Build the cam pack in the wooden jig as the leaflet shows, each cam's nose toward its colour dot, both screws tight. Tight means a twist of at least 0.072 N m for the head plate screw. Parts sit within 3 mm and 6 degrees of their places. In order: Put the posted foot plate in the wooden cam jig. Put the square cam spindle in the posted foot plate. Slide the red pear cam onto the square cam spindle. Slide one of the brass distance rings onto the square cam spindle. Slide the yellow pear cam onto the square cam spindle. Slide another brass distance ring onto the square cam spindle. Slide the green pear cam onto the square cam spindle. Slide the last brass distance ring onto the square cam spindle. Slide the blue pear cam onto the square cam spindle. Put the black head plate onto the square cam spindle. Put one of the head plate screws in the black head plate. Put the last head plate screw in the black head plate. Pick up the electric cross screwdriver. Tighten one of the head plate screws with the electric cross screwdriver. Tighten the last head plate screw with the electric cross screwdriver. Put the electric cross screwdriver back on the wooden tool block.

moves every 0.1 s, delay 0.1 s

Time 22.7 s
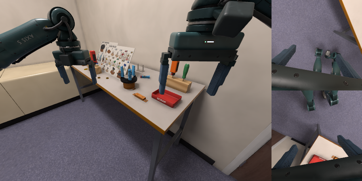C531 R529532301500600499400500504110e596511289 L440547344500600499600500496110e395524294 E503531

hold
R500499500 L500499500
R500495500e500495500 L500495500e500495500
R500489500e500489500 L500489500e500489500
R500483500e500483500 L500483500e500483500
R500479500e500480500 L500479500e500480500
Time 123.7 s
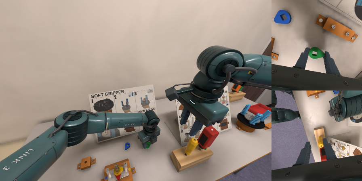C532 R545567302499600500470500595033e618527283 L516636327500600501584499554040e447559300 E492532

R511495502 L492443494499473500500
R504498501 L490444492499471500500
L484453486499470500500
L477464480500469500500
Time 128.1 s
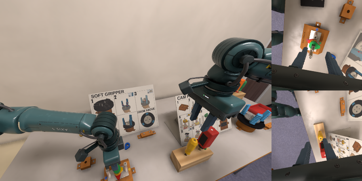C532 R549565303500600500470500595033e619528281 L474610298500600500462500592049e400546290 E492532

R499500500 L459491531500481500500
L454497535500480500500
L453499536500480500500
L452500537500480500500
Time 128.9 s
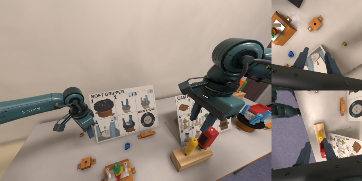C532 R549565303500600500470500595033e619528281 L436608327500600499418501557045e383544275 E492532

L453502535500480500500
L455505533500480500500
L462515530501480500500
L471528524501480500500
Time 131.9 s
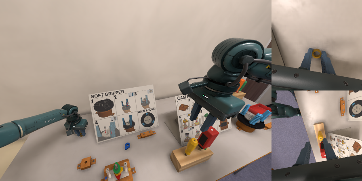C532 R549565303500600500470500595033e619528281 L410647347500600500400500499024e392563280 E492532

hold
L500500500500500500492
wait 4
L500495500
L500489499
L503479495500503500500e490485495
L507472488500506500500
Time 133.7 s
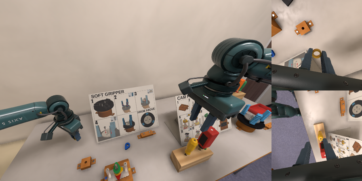C532 R549565303500600500470500595033e619528281 L427611318500600501413500549024e375545264 E492532

L532472463499521500500e499487500
L539483468499521500500e506490510
L548496474499522500500e515496524
L554506480499521500500
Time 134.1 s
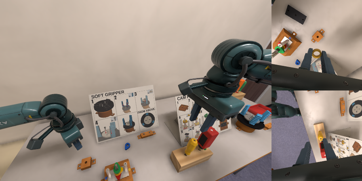C532 R549566303500600500470500595033e620528281 L442604304500600500432500573024e377542268 E492532

L558511483500521500500
L559512483500521500500
L557512483500520500500
L552511485500518499500
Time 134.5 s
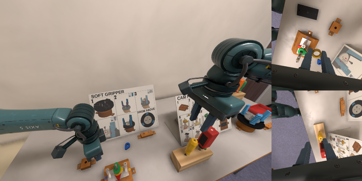C532 R549565303500600500470500595033e619528281 L466608297499600500457500590024e393545285 E492532

L539509488500514499500
L525506492500509499500e523503514
L512503497500504500500e510499507
hold
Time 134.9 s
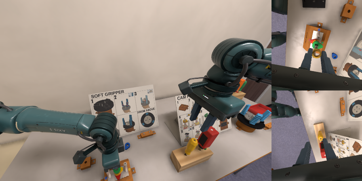C532 R549565303500600500470500595033e619528281 L478611293500600500470500595024e403547292 E492532

hold
hold
L500503500
L500506500
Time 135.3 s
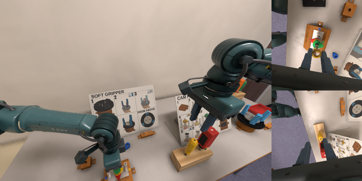C532 R549565303500600500470500595033e619528281 L478611293500600500470500595024e404547292 E492532

L500510500
L499513500
L499515500
L499515501
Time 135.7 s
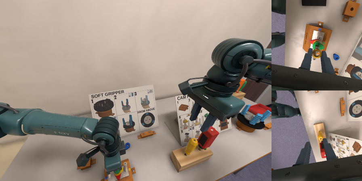C532 R549565303500600500470500595033e619528281 L478616293500600500470500595024e404550292 E492532

L500515500
L500515500
L500514500
L500513500
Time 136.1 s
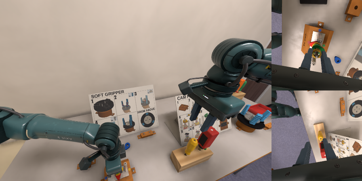C532 R549565303500600500470500595033e619528281 L478623293500600500470500595024e404553292 E492532

L500511500
L501508500
hold
L500501500
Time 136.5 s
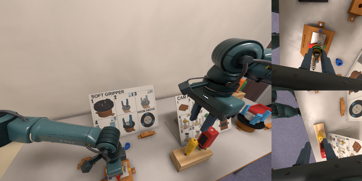C532 R549565303500600500470500595033e619528281 L478626293500600500470500595024e405555292 E492532

hold
hold
L500500500500501500514
L500500500500501500510
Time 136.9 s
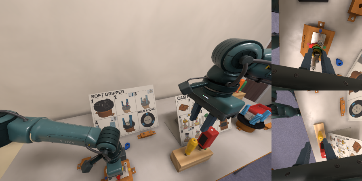C532 R549565303500600500470500595033e619528281 L478626293500600500470500596024e405555292 E492532

L500500500500500500500
hold
L500497500
L500492500
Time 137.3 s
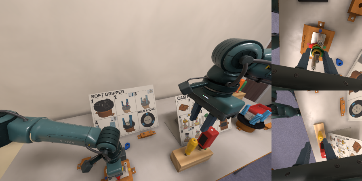C532 R549565303500600500470500595033e619528281 L478626293500600500470500596034e405555292 E492532

L500482500500499500500
L500470500500498500500
L501465506500495500500
L503466515500490500500
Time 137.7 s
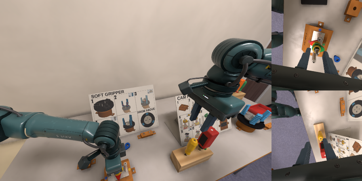C532 R549565303500600500470500595033e619528281 L478615294500600500467500595034e404549292 E492532

L507475529500485500517
L510485542500481500500e515490508
L511496550500478500500e518496509
L512504553500477500500e522501510
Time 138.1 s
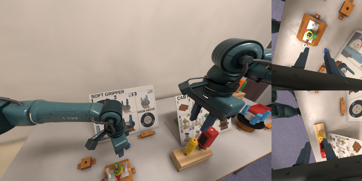C532 R549565303500600500470500595033e619528281 L482608310500600500444500583051e409545295 E492532

L510515547500477500500
L508529537500477500500
L505541526501478499500
L504549518501479499500
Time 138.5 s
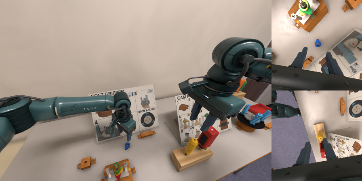C532 R549565303500600500470500595033e619528281 L485618326500600499420500560051e417551298 E492532

L503544512501483500500
L502533507501488500500
L501519504501493500500
hold
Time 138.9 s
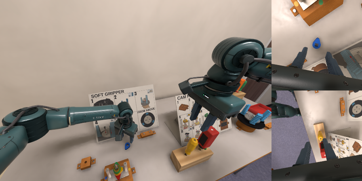C532 R549565303500600500470500595033e619528281 L486632330500600500410500544051e421559298 E492532

L500502500
hold
hold
L500506500
L500514500
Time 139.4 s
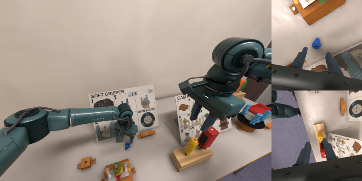C532 R549565303500600500470500595033e619528281 L486632330500600500410500544051e421559297 E492532

L501522499
L501526499
L500525499
L500519500
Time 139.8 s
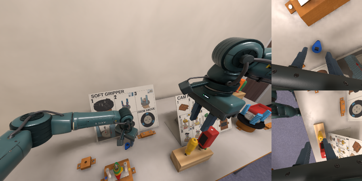C532 R549565303500600500470500595033e619528281 L486642329500600500410500544051e423564297 E492532

L500512500
L500507500
hold
L500501500
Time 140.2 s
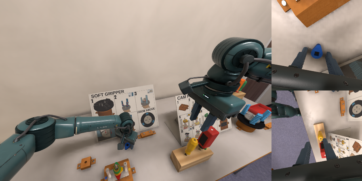C532 R549565303500600500470500595033e619528281 L486646329500600500410500544051e424566296 E492532

L500500500500500500472
hold
hold
hold
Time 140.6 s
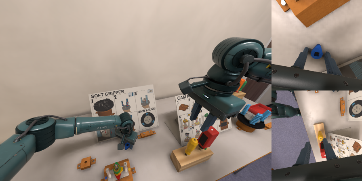C532 R549565303500600500470500595033e619528281 L486646329500600500410500544036e424566296 E492532

hold
hold
hold
L500500500500500500492
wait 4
L500496500
L500490500
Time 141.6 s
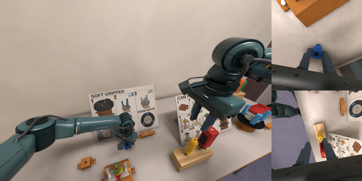C532 R549565303500600500470500595033e619528281 L486646329500600500410500544029e424566296 E492532

L500478499500502500500
L499468497500506500500
L499456494500511500500
L498449492500515500500
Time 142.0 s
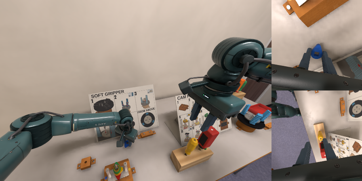C532 R549565303500600500470500595033e619528281 L486636329500600501413500549029e420559297 E492532

L498444490499519500500
L497445487499520501500
L495452480499521501500
L493464470500521500500
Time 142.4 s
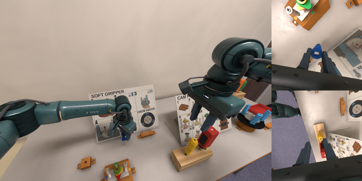C532 R549565303500600500470500595033e619528281 L485614324500600501429500570029e415548297 E492532

L490480459500521500500
L489493450499521500500e479493491
L489504449499520501500e483498492
L490510453499518501500e485503493
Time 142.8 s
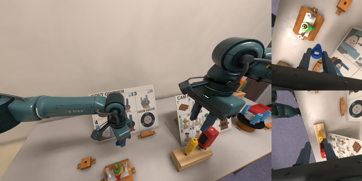C532 R549565303500600500470500595033e619528281 L481606306500600501453500588029e406544294 E492532

L492513465499514500500e489506494
L495511479499509500500
L498507490500505500500
hold
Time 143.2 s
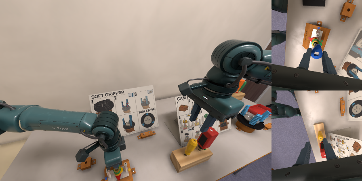C532 R549566303500600500470500595033e620528281 L478612294500600500470500595029e404547292 E492532

L500500499500500500500
hold
hold
L500503501
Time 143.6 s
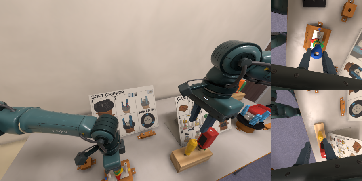C532 R549566303500600500470500595033e620528281 L478612293500600500470500595029e403547292 E492532

L500507501
L500511501499500499500
L500514501
L500515501
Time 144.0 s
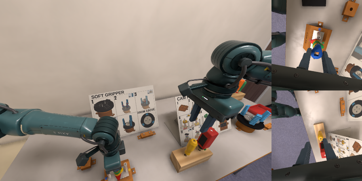C532 R549566303500600500470500595033e620528281 L478616293501600499470501595029e403550292 E492532

L501515500
L501515500
L500515499
L500511500
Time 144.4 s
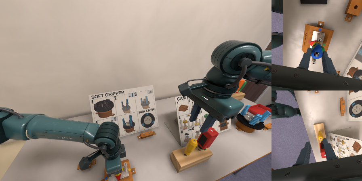C532 R549566303500600500470500595033e620528281 L478623293501600499470501595029e404554292 E492532

L500507500
L500504500
hold
hold
